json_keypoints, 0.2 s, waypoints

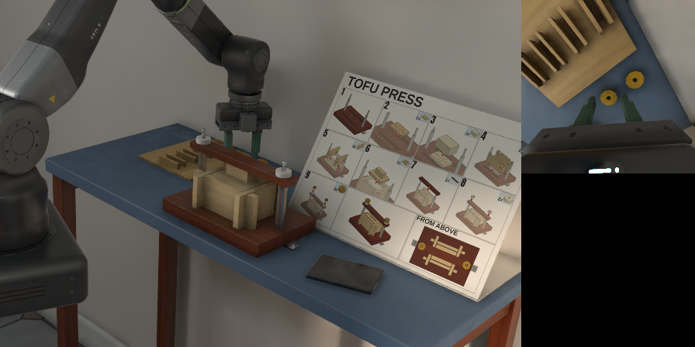R 587 180 39, 0 0 -100, 98 -19 0, 46. Camera -157 -1283 698, 44 81 -39, 89 -45 7
{"arm": {"points": [586.8, 180.5, 158.7, 554.8, 186.7, 38.6, 619.4, 174.0, 38.8]}}

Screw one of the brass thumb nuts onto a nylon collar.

{"arm": {"points": [587.0, 179.3, 148.4, 554.9, 185.5, 28.3, 619.5, 172.8, 28.5]}}
